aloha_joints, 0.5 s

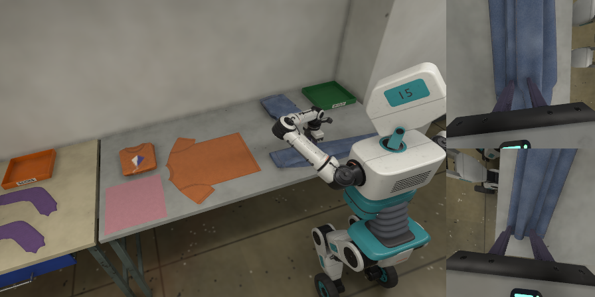R joints 107 78 -97 122 -82 96 -46, 360 -346 838, 0 0 -100, 100 1 0, 50. L joints 119 30 -118 105 113 -74 155, 428 129 823, -3 0 -100, -100 -1 3, 36. Torso joints 213. Base. Camera -563 867 1936, 72 -17 -67, -29 -95 -8
[2.070, 0.531, -2.054, 1.827, 1.977, -1.289, 2.706, 0.28, 1.875, 1.356, -1.699, 2.123, -1.427, 1.678, -0.806, 0.39, 0.213, 0.000, 0.000, 0.000]

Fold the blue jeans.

[2.072, 0.535, -2.054, 1.838, 1.975, -1.287, 2.713, 0.20, 1.875, 1.356, -1.699, 2.123, -1.427, 1.678, -0.806, 0.26, 0.213, 0.000, 0.000, 0.000]
